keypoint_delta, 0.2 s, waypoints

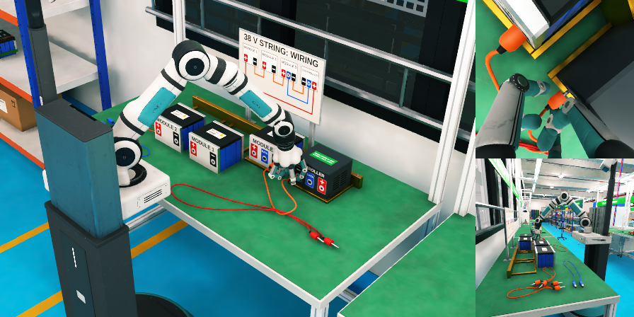R 199 1340 1947, 18 97 17, 69 0 -73, 35, tips 0 -24 143, -20 8 91, 8 25 146, -16 22 147, -26 -8 108. Base. Camera 1394, 0 54 84, 100 -1 0

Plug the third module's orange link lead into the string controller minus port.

R500500500509500491490500511t500499500i500499502m503502500r506493497l499500500 B500500500
